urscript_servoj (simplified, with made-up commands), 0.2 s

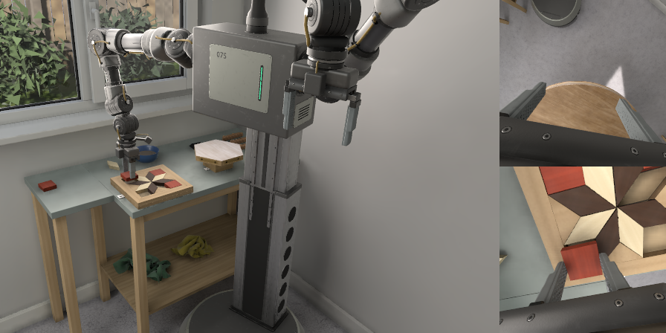R joints 34 89 -120 114 -4 -24 109, 88 -542 63, 0 -1 -100, 29 96 0, 51. L joints -25 143 36 99 -79 45 131, 465 404 603, 0 0 -100, 0 100 0, 110. Torso joints 895. Base. Camera 1190 710 892, -77 -47 -43, -55 83 6
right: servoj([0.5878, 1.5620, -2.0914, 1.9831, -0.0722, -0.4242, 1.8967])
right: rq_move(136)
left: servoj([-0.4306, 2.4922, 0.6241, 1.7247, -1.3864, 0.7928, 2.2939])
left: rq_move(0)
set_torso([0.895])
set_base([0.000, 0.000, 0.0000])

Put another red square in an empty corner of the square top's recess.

right: servoj([0.5836, 1.5563, -2.0944, 1.9801, -0.0636, -0.4251, 1.8988])
right: rq_move(159)
left: servoj([-0.4295, 2.4908, 0.6239, 1.7261, -1.3866, 0.7921, 2.2941])
